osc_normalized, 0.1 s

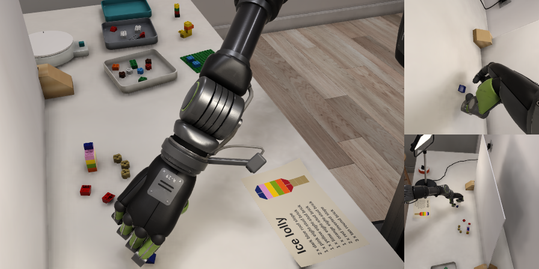R 594 174 33, 30 -21 -93, 57 82 0, 19, tips 18 27 97, 20 74 98, 7 50 70, -12 46 63, -26 44 58. Camera 581 559 520, -13 -78 -61, -98 18 -1

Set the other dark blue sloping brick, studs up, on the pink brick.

[-0.002, -0.003, -0.002, 0.000, 0.000, 0.000, 0.55, 0.000, 0.000, 0.000, 0.000, 0.000, 0.000, 0.000, 0.000, 0.000, 0.000, 0.000, 0.000, 0.000, 0.000, 0.000]
